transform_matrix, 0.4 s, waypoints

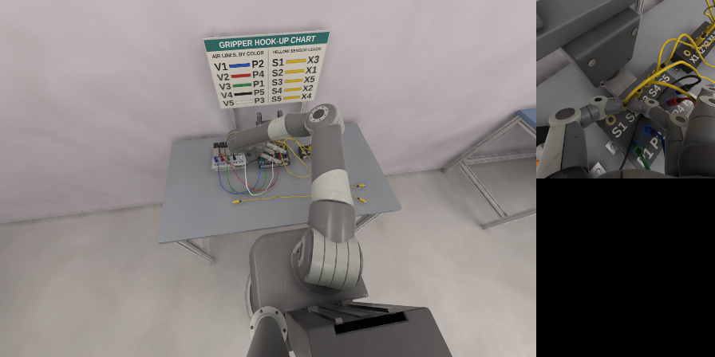R 719 48 917, 43 -53 -73, -75 -66 4, 5, tips 0 -16 158, 30 122 159, 0 12 161, -30 126 156. Base. Camera 7 147 1763, 51 -8 -86, -15 -99 0
matrix: 0.503 -0.749 0.432 0.719 -0.530 -0.662 -0.530 0.048 0.682 0.038 -0.730 0.917; gripper: 0.005; thumb: 0.000 -0.016 0.158; index: 0.030 0.122 0.159; middle: 0.000 0.012 0.161; ring: -0.030 0.126 0.156
base: 0.000 0.000 0.000

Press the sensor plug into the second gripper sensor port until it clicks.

matrix: 0.503 -0.748 0.432 0.719 -0.530 -0.662 -0.530 0.047 0.683 0.038 -0.729 0.917; gripper: 0.034; thumb: 0.000 -0.028 0.158; index: 0.030 0.125 0.157; middle: 0.000 0.029 0.159; ring: -0.030 0.125 0.156
